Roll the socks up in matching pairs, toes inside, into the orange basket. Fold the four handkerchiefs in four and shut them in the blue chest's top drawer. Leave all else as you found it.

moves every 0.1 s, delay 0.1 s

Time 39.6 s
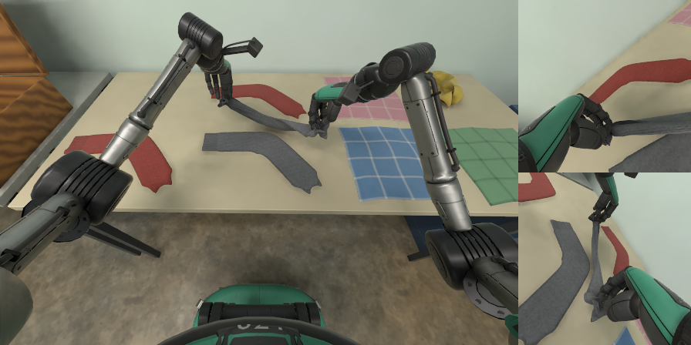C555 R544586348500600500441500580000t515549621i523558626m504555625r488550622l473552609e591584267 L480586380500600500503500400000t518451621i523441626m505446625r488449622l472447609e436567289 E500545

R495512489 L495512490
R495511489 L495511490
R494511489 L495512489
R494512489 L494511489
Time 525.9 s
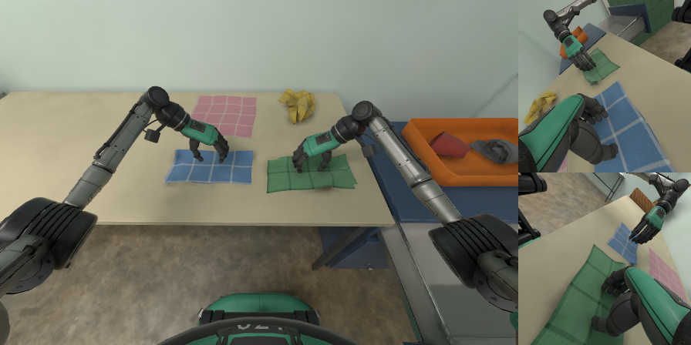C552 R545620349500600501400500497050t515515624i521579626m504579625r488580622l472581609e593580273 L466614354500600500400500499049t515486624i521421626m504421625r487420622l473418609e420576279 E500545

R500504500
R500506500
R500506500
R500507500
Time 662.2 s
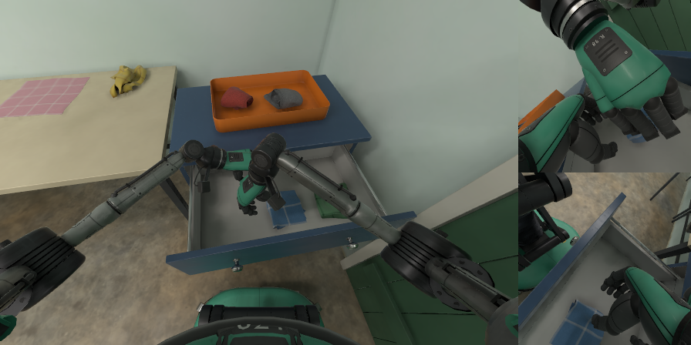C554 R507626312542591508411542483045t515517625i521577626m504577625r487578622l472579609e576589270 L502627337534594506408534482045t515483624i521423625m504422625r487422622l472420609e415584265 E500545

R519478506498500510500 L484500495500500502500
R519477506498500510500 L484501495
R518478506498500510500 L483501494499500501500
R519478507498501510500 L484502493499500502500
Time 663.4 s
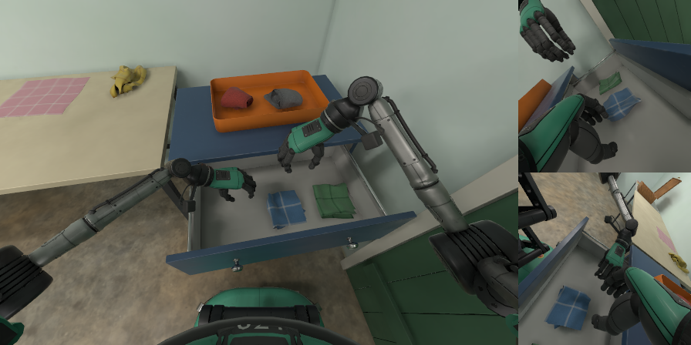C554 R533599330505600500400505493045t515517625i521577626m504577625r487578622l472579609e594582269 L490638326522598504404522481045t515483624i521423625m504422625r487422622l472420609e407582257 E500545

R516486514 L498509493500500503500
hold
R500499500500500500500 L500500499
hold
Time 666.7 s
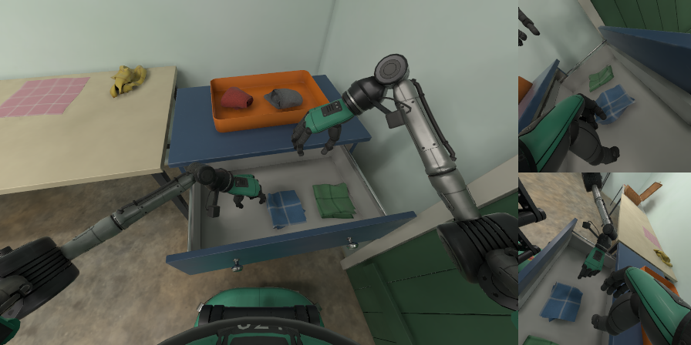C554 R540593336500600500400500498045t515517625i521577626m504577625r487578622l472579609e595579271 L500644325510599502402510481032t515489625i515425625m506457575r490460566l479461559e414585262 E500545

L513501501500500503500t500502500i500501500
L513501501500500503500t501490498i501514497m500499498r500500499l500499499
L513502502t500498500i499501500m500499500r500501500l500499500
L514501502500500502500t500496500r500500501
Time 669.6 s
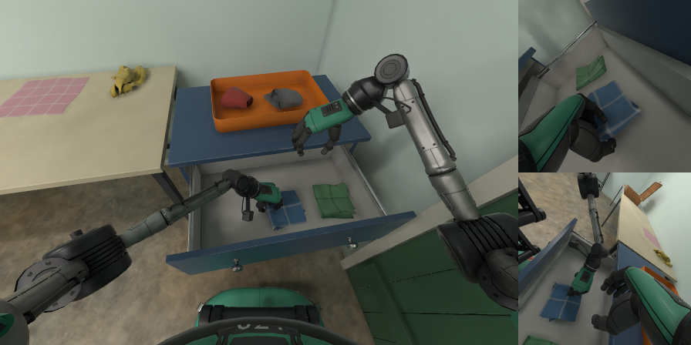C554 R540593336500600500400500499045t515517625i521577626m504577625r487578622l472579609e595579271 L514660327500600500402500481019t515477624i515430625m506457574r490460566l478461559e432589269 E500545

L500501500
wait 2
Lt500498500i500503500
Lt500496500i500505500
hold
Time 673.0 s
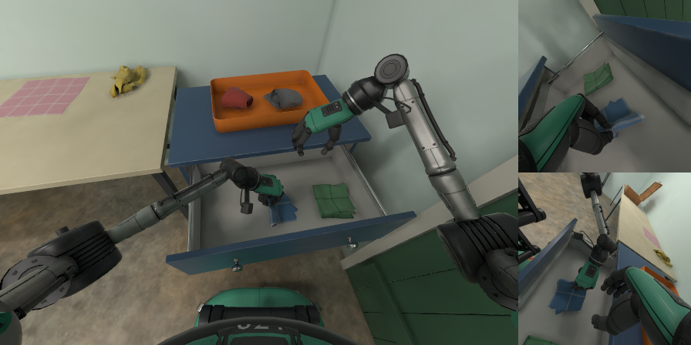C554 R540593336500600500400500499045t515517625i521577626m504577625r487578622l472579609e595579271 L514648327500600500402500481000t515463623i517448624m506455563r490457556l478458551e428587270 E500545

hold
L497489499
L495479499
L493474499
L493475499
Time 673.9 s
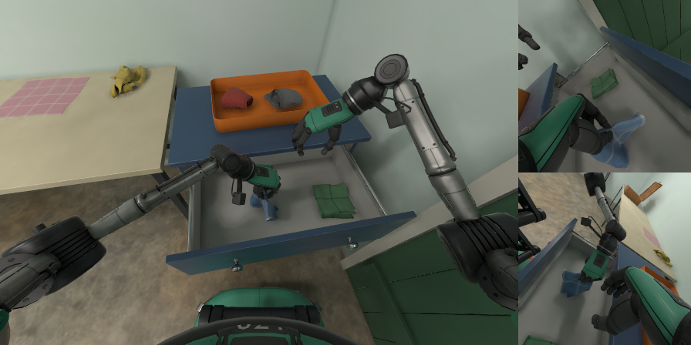C554 R540593336500600500400500499045t515517625i521577626m504577625r487578622l472579609e595579271 L510633326500600501402500481000t515463623i517448624m506455563r490457556l478458551e422584270 E500545

L487481497499500502500
L481486496499501504500
L477489496499501505500
L478489496498500505500e484489500
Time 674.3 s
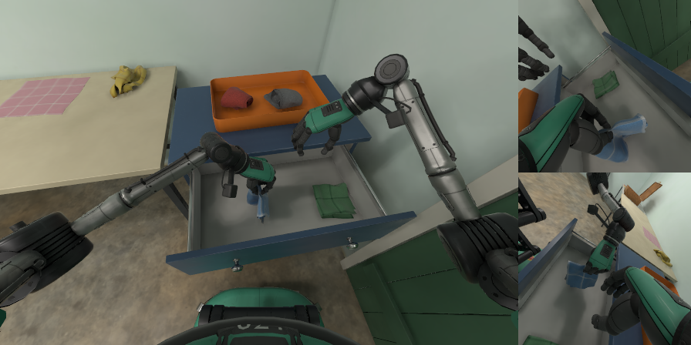C554 R540593336500600500400500499045t515517625i521577626m504577625r487578622l472579609e595579271 L506625325498600500402498481000t515463623i517448624m506455563r490457556l478458551e417581271 E500545

L478489496498500505500
L477489496499500505500
L477489496499500504500
L478489496499500505500
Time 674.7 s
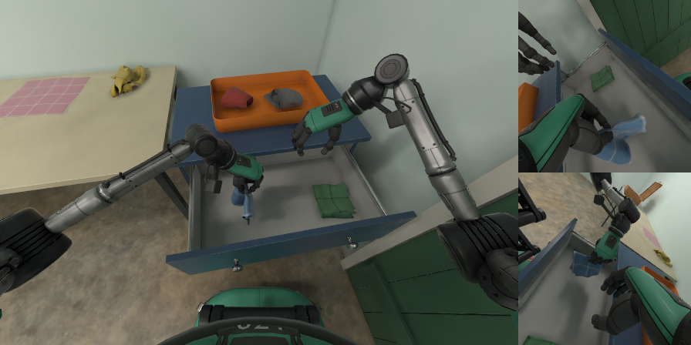C554 R540592336500600500400500499045t515517625i521577626m504577625r487578622l472579609e595579271 L495620323490600498402490481000t515463623i517448624m506455563r490457556l478458551e411576270 E500545

L478489496499500505500
L479490497499500504500
L486494498499500503500
hold
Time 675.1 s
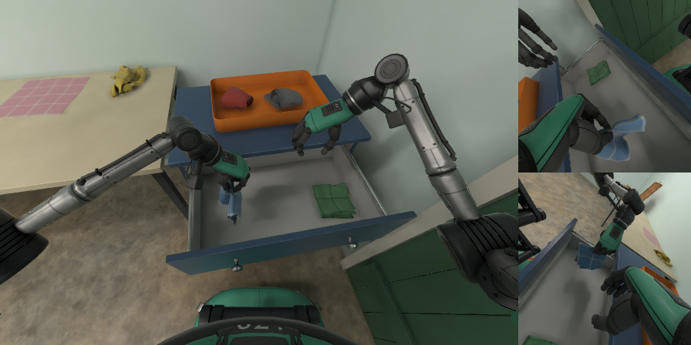C554 R540592336500600500400500499045t515517625i521577626m504577625r487578622l472579609e595579271 L485615321484599497403484481000t515463623i517448624m506455563r490457556l478458551e405572268 E500545

hold
hold
hold
hold
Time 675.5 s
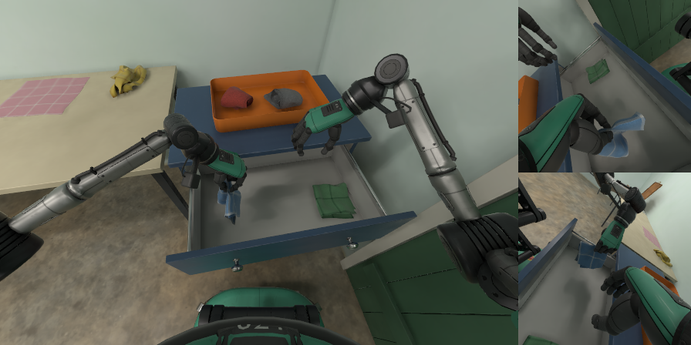C554 R540592336500600500400500499045t515517625i521577626m504577625r487578622l472579609e595579271 L484615321483598497403483481000t515463623i517448624m506455563r490457556l478458551e405572268 E500545

hold
hold
hold
hold
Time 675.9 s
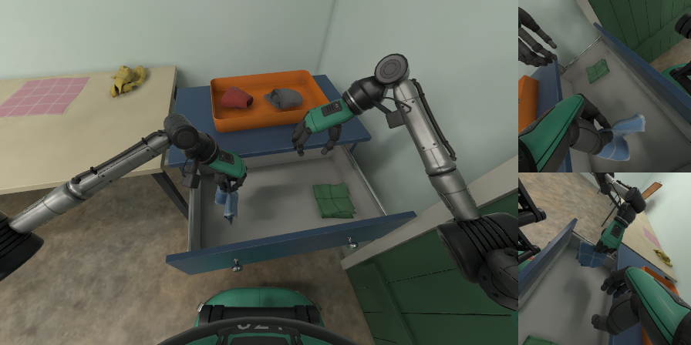C554 R540592336500600500400500499045t515517625i521577626m504577625r487578622l472579609e595579271 L484615321483598497403482482000t515463623i517448624m506455563r490457556l478458551e405572268 E500545

hold
hold
hold
hold
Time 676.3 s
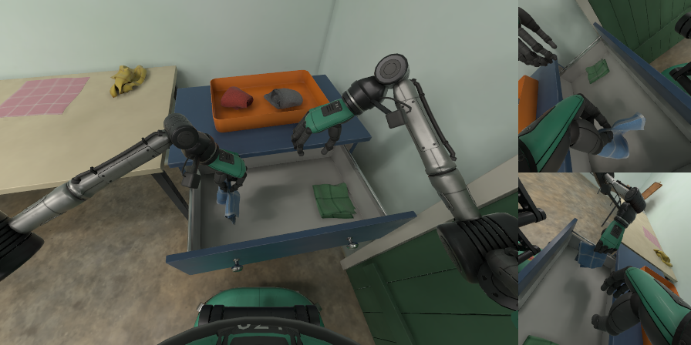C554 R540592336500600500400500499045t515517625i521577626m504577625r487578622l472579609e595579271 L484615321483598497403482482000t515463623i517448624m506455563r490457556l478458551e405572268 E500545

hold
hold
hold
hold
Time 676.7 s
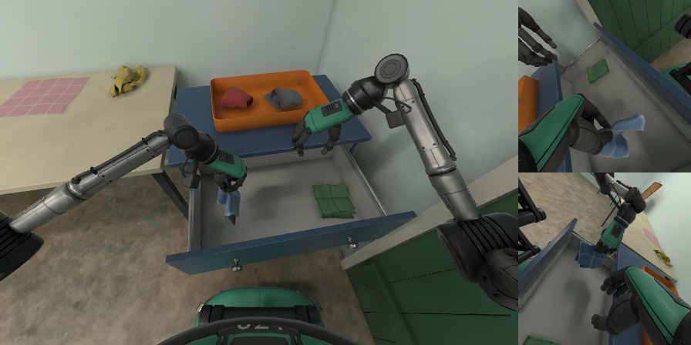C554 R540592336500600500400500499045t515517625i521577626m504577625r487578622l472579609e595579271 L484615321483598497403483482000t515463623i517448624m506455563r490457556l478458551e405572268 E500545

hold
hold
hold
hold
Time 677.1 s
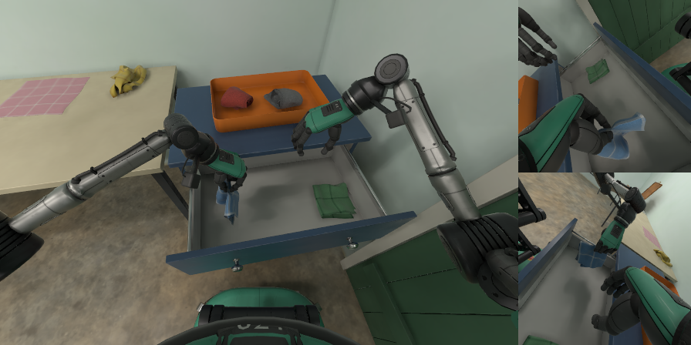C554 R540592336500600500400500499045t515517625i521577626m504577625r487578622l472579609e595579271 L484615321483598497403482482000t515463623i517448624m506455563r490457556l478458551e405572268 E500545

hold
hold
hold
hold
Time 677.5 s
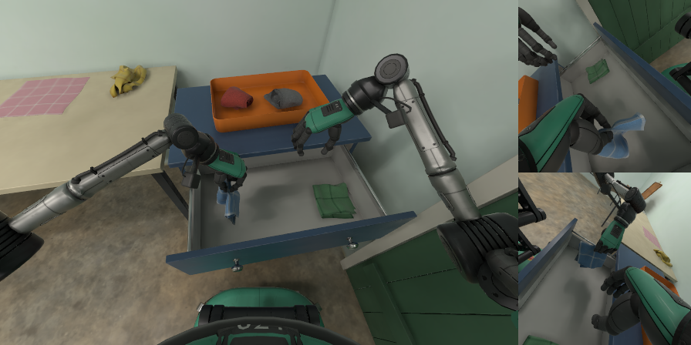C554 R540592336500600500400500499045t515517625i521577626m504577625r487578622l472579609e595579271 L484615321483598497403482482000t515463623i517448624m506455563r490457556l478458551e405572268 E500545

L493504498500500501500
L485508496499500502500
L481510496499500503500
L481510496499500503500
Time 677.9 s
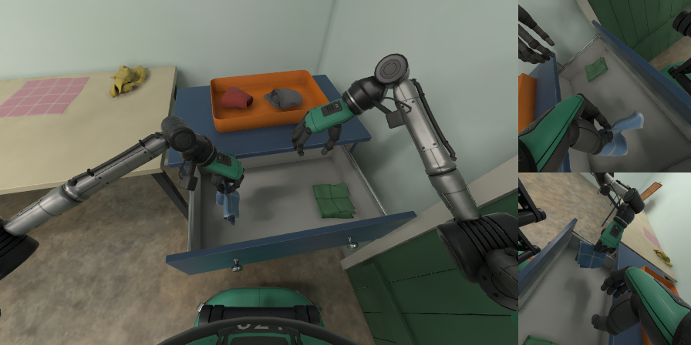C554 R540592336500600500400500499045t515517625i521577626m504577625r487578622l472579609e595579271 L481617320481598496404481482000t515463623i517448624m506455563r490457556l478458551e403572267 E500545

L481510496499500503500
L481510496499500503500
L482510496500500503500
L483511496500500504500
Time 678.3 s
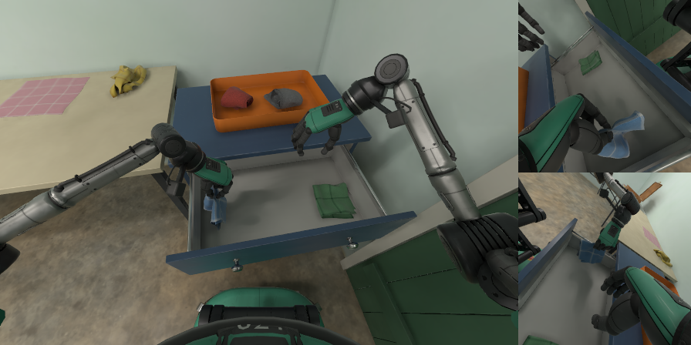C554 R540592336500600500400500499045t515517625i521577626m504577625r487578622l472579609e595579271 L473621319477597495404477482000t515463623i517448624m506455563r490457556l478458551e399570263 E500545

L491516498499500505500
L501520499499500505500
L506522501499500506500
L506522501499500506500
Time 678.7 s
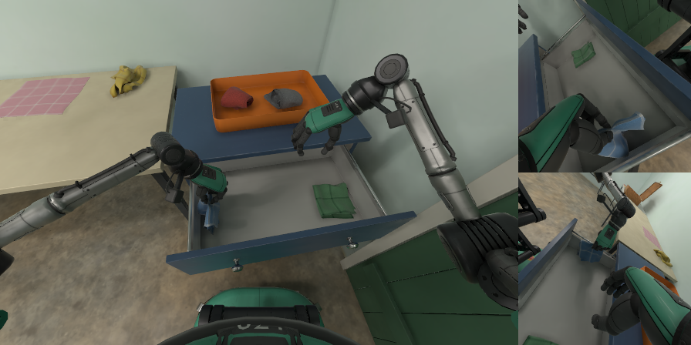C554 R540592336500600500400500499045t515517625i521577626m504577625r487578622l472579609e595579272 L469628318471596494406471482000t515463623i517448624m506455563r490457556l478458551e399571262 E500545

L508518501499500505500
L510515501499500505500
L511513502500500505500
L511512502500501505500
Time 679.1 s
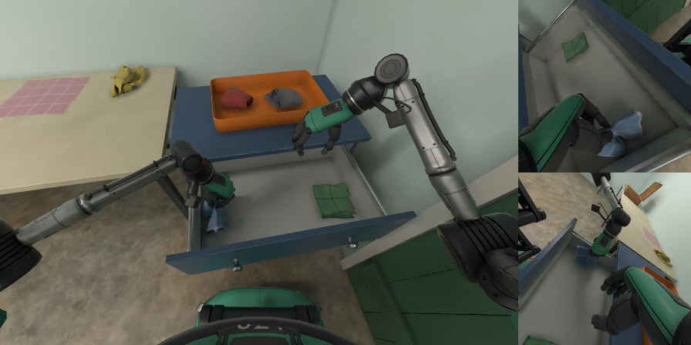C554 R540592336500600500400500498045t515517625i521577626m504577625r487578622l472579609e595579271 L472636318464593492409463483000t515463623i517448624m506455563r490457556l478458551e405575266 E500545

L511512502500501505500
L511513502500500504500
L511513502499500504500
L511512502499500505500
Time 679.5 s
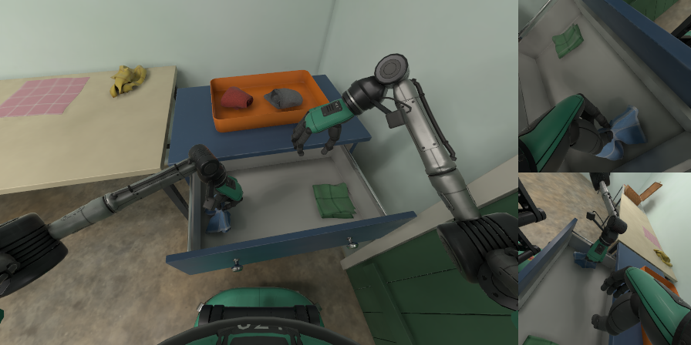C554 R540592336500600500400500499045t515517625i521577626m504577625r487578622l472579609e595579271 L476641319457590491412457483000t515463623i517448624m506455563r490457556l478458551e411578269 E500545

L513512502500500505500
L513512502500500504500
L513511502500500504500
L513511502500500504500
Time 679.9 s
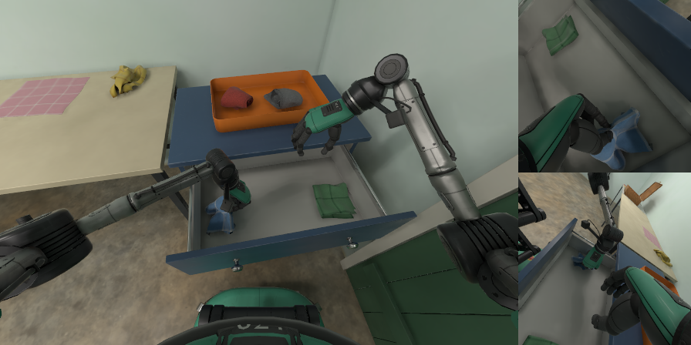C554 R540592336500600500400500499045t515517625i521577626m504577625r487578622l472579609e595579271 L481647320451587490415450484000t515463623i517448624m506455563r490457556l478458551e419580272 E500545

L514512502500500504500
L514512503499500504500
L513511502499500504500
L513510503500501503500
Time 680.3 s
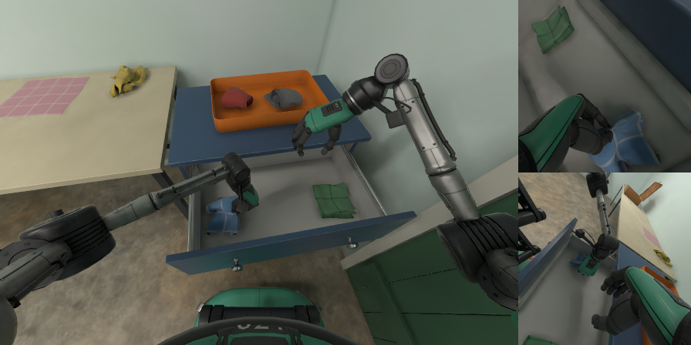C554 R540592336500600500400500499045t515517625i521577626m504577625r487578622l472579609e595579271 L486651321447584489418446484000t515463623i517448624m506455563r490457556l478458551e428582275 E500545

L514509502500501503500
L514507502500500503500
L514506503500500503500
L514506503500500503500
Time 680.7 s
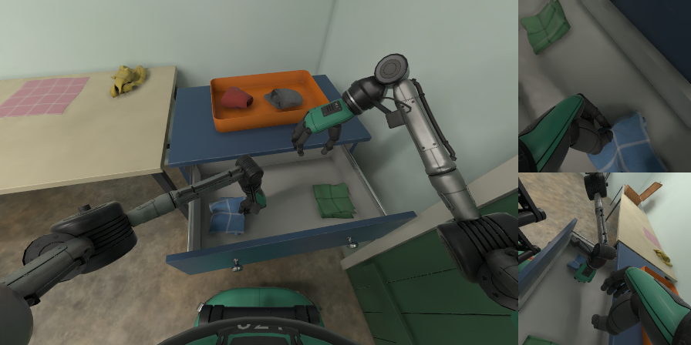C554 R540592336500600500400500498045t515517625i521577626m504577625r487578622l472579609e595579271 L492656322442581488421441485000t515463623i517448624m506455563r490457556l478458551e436583278 E500545

L514506503500500503500
L514506503500500502500
L514506503500500502500
L513505502500500503500
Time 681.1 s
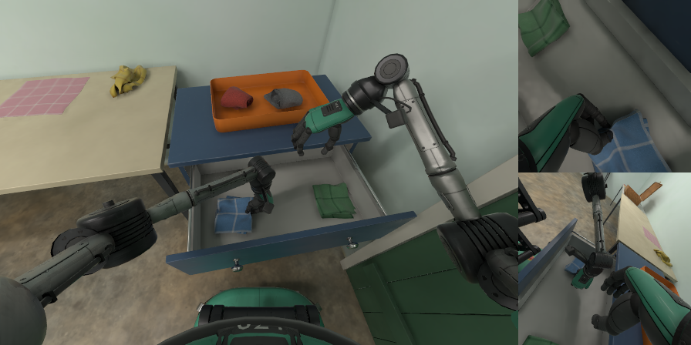C554 R540592336500600500400500499045t515517625i521577626m504577625r487578622l472579609e595579271 L498658323439578488423437486000t515463623i517448624m506455563r490457556l478458551e445583280 E500545

L509503501
hold
hold
hold
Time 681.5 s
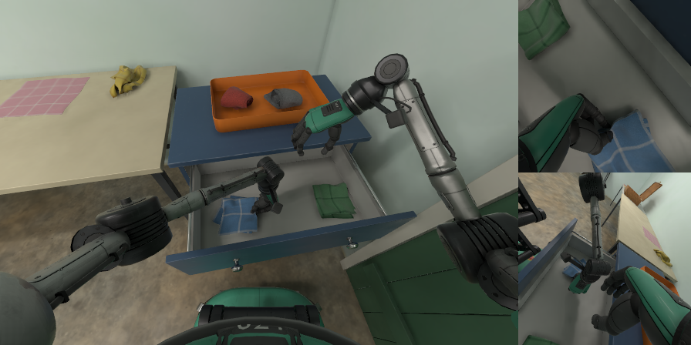C554 R540592336500600500400500499045t515517625i521577626m504577625r487578622l472579609e595579271 L502660324437576487425435486000t515463623i517448624m506455563r490457556l478458551e451582280 E500545

hold
L501499500t502477491i504521490r499500500
L502498500t501486495i502512495m500500502r499501502l500501501
L502498501t500501499i500496499m500501507r500502506l501502505
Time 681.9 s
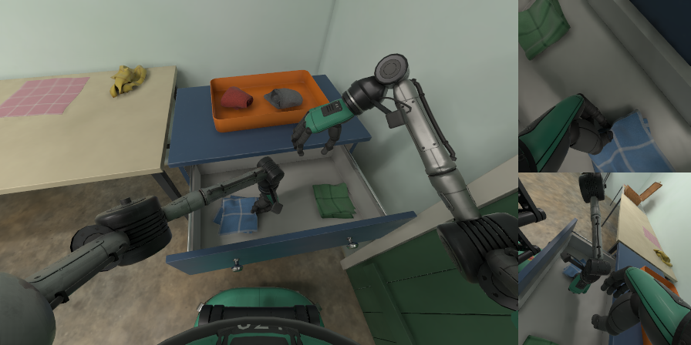C554 R540592336500600500400500499045t515517625i521577626m504577625r487578622l472579609e595579271 L502660324437576487425435486000t515463623i517448625m506455563r490457556l478459551e451582280 E500545

L502498501t500510501i499486501m500500507r500503506l501503506
L502497500t499512501i498484501m500500504r500501507l500501506
L502497500t500510501m500500502
L502498500t500504500i499496500m500500502r500500502l500500502
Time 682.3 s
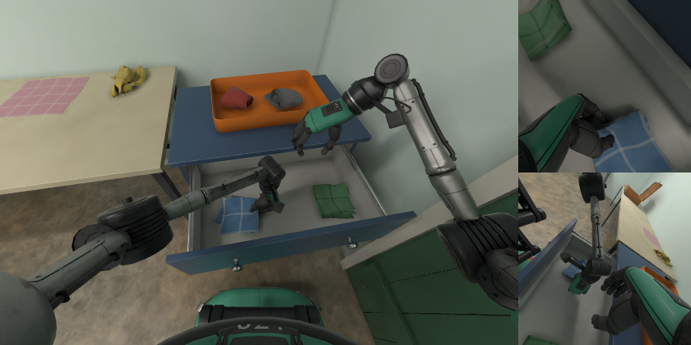C554 R540592336500600500400500499045t515517625i521577626m504577625r487578622l472579609e595579271 L503659324437576487425435486012t515472624i515434625m507456570r490460564l478461558e452582281 E500545

L502498500r500500501
L502498501i500501500m500500502r500500501
L502497501
L502498500t500499500m500500502
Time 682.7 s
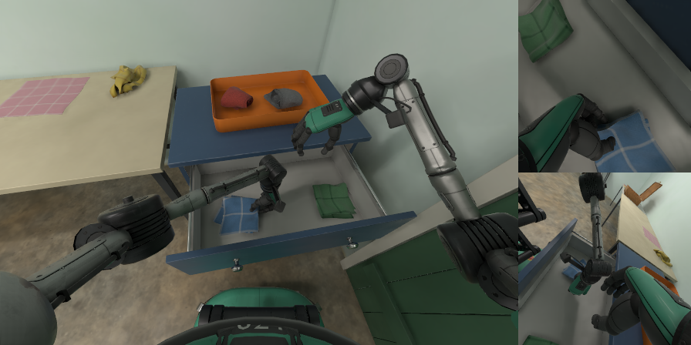C554 R540592336500600500400500499045t515517625i521577626m504577625r487578622l472579609e595579271 L504658324437576487425435486015t515474624i515432625m507456572r490460566l478461559e452582281 E500545

L503497500t500503500i500497500
L505493501
L508487502i500497500
L510485502
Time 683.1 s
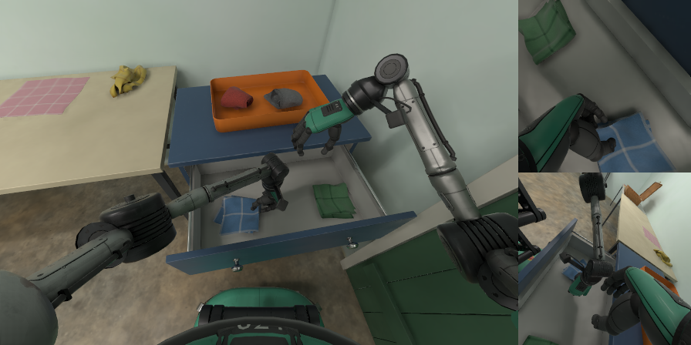C554 R540592336500600500400500499045t515517625i521577626m504577625r487578622l472579609e595579271 L505656325437576488425436486019t515477624i515430625m507456574r490460566l478461559e453581281 E500545

L508485501500500499500t500503500i500497500
L500484497501499494500t500506500i500494500e480499501
L490483494503498489500
L484483492503497486500
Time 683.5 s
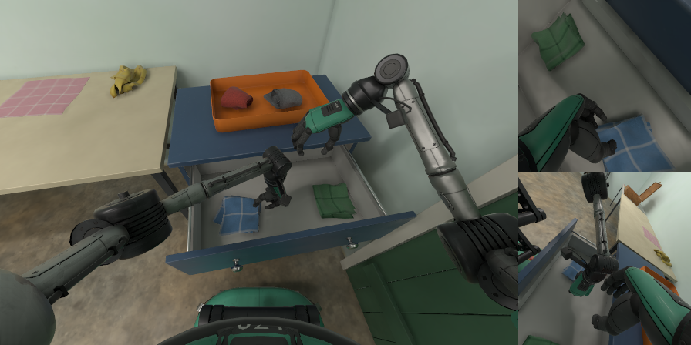C554 R540593336499600500400499499045t515517625i521577626m504577625r487578622l472579609e595579271 L508650325440579488423438485024t515480624i515426625m507456574r490460566l478461559e451580282 E500545

L484483492503497485500
L484483492503497485500
L485484492503497485500
L485484492503496485500
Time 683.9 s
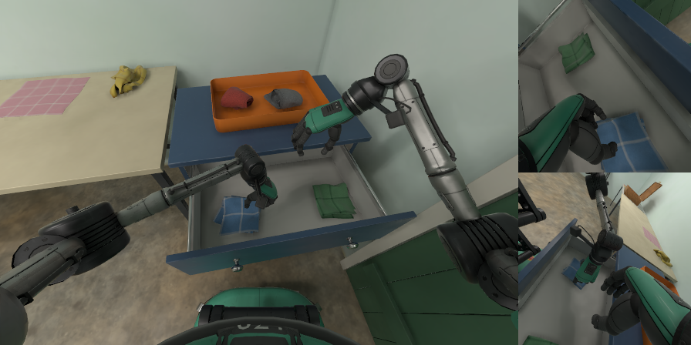C554 R540593336499600500400499499045t515517625i521577626m504577625r487578622l472579609e595579271 L502643322458590491412457479028t515483624i515423625m507456574r490460566l478461559e432582277 E500545

L485484492502497486500
L490490495501498492500
hold
L500500500
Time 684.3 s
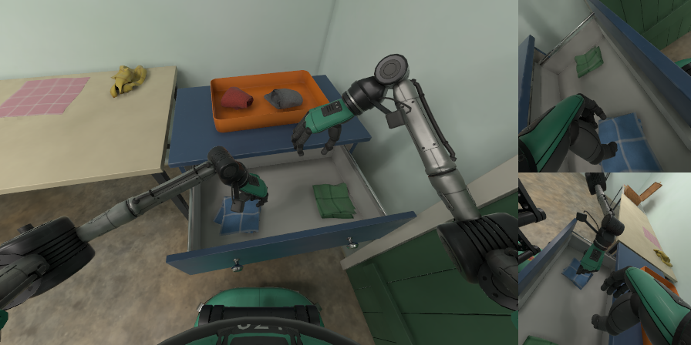C554 R540592336500600500400500499045t515517625i521577626m504577625r487578622l472579609e595579272 L497637319475597493407474474028t515483624i515423625m507456574r490460566l478461559e419582270 E500545

L500500500500500500500
hold
L499500500t500497501i500503500
L495504501500502498500t500491501i500509500
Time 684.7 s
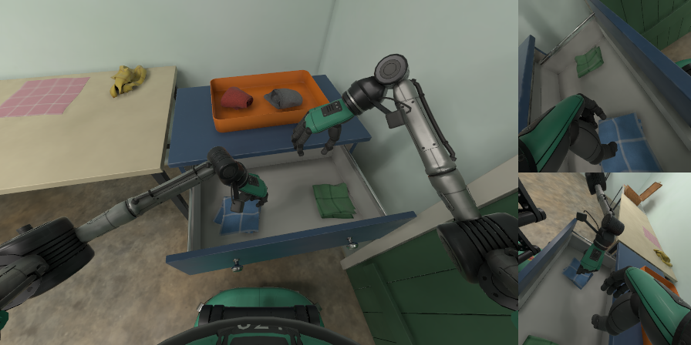C554 R540593336500600500400500499045t515517625i521577626m504577625r487578622l472579609e595579271 L497638319475597493407475474028t515483624i515423625m507456574r490460566l478461559e418582269 E500545

L491507503501504496500t500488500i500512500
L489509504501504495500t500494500i500507500
L489509504501504494500t501488497i501512497m500501499r500500499
L489509504501505494500t500499500i500503500m500501501r500499500
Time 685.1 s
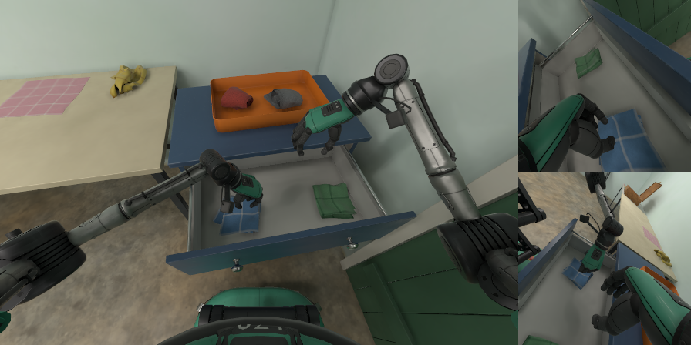C554 R540593336500600500400500499045t515517625i521577626m504577625r487578622l472579609e595579271 L494641321480598495405480478013t515473625i515434625m507456574r490460566l478461559e416582267 E500545

L488509504501505495500t500498499i500503499r500499500
L489509504501505495500t502484495i503515495m500500498r500500498l501499499
L489510504501505495500t500500501i500500501m499500500r500501500l501500500
L488509504501505495500t500498500i500501500
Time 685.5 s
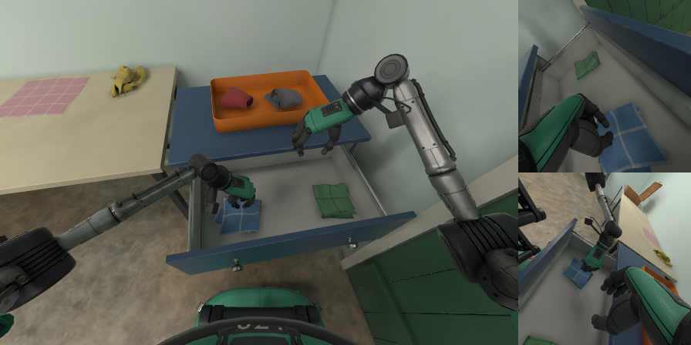C554 R540593336500600500400500499045t515517625i521577626m504577625r487578622l472579609e595579271 L489645323488599498402488485000t516461622i517447622m507457573r490459565l479461559e413582265 E500545

L489509504501504495500t501489496i502511496m500500498r500500498l500500498
L494512502t499504501i499495501m500500501r500500501l500500501
L498515501l500500501
L500516500
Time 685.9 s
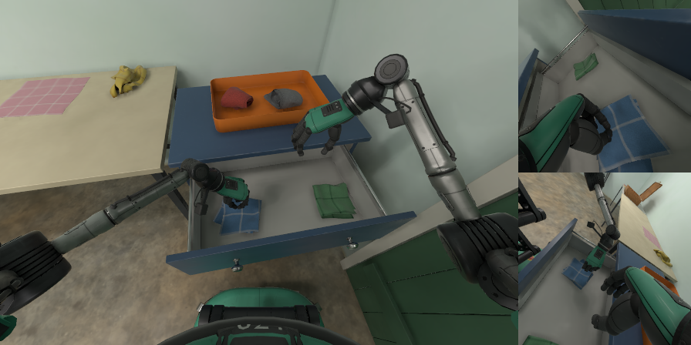C554 R540593336500600500400500499045t515517625i521577626m504577625r487578622l472579609e595579271 L486649324493600500401493490000t516460622i518447623m506457573r490460564l479461558e411582263 E500545

L501516500
L500516499
L500516499
L500516500
